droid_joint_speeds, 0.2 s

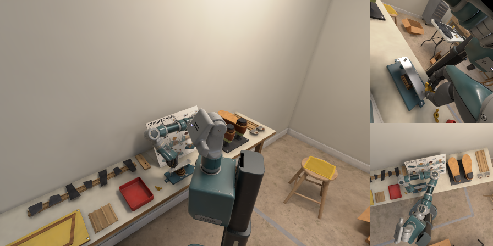R joints 74 71 -73 123 122 -111 -110, 294 -243 109, -1 0 -100, -99 17 1, 8, tips 16 35 124, 24 58 125, 6 57 125, -10 42 56, -22 42 51. Torso joints 626. Base. Camera 13 574 937, 20 -82 -53, -97 -25 1

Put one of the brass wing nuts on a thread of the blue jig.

[-0.06, -0.02, -0.03, -0.07, -0.10, 0.02, -0.09, 1.00, 0.000, 0.000, 0.000, 0.000, 0.000, 0.000, 0.000, 0.000, 0.000, 0.000, 0.000, 0.000, 0.000, 0.000, 0.000, 0.000, 0.000, 0.000, 0.00]
